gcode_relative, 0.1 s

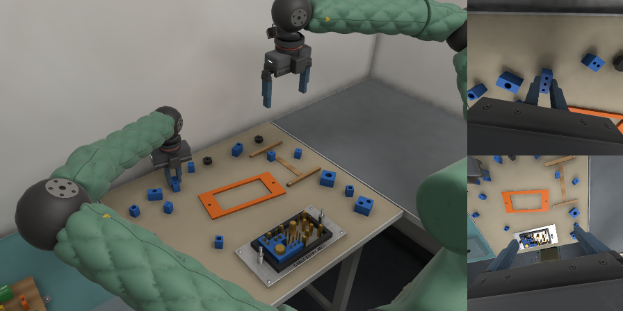R 632 -108 1143, 0 0 -100, 0 -100 0, 110. L 847 126 836, 0 0 -100, -21 -98 0, 20. Camera -22 534 1653, 64 -47 -61, -60 -80 -1

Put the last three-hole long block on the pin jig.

T2 G91 G1 X-1.6 Y-0.6 Z5.6 A0.0 B0.0 C0.0 S0.0
